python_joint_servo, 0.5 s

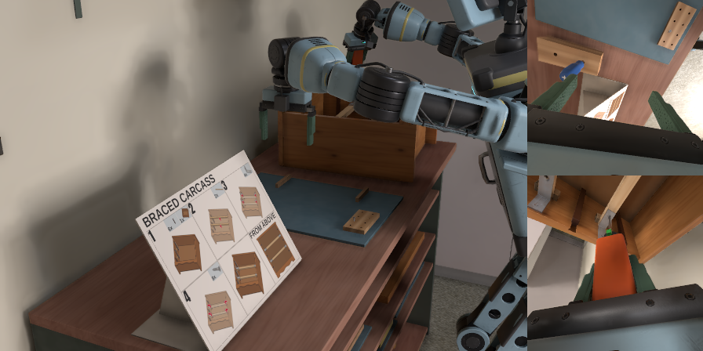R joints 133 74 -100 64 -107 87 -137, 485 -718 292, 23 -35 -91, 83 56 0, 42. L joints 123 16 -94 63 -79 97 -54, 587 118 273, 1 1 -100, -98 20 -1, 110. Torso joints 467. Base. Camera 327 1579 750, 20 -91 -36, -98 -21 -2
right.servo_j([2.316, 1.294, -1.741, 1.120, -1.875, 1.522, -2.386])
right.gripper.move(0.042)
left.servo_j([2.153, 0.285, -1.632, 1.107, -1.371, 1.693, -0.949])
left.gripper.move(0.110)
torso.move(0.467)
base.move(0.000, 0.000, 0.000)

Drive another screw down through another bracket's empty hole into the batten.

right.servo_j([2.326, 1.288, -1.730, 1.102, -1.863, 1.550, -2.382])
right.gripper.move(0.032)
left.servo_j([2.157, 0.291, -1.630, 1.115, -1.370, 1.694, -0.946])
